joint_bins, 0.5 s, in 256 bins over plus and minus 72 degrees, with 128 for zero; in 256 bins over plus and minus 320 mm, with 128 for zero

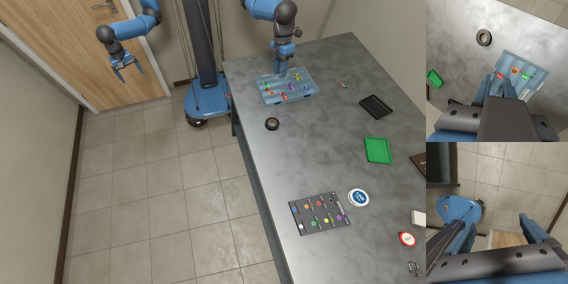R joints 35 4 111 0 -114 123, 380 -429 121, 0 0 -100, 36 -93 0, 94. L joints 5 26 88 2 -95 -81, 646 254 177, 32 -1 -95, -92 -23 -31, 29. Torso joints 802. Base. Camera 1222 -99 817, -45 0 -89, 21 97 -10

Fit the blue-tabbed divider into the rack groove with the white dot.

128 128 128 128 128 128 255 150 130 112 138 152 186 58 128 128 128 128
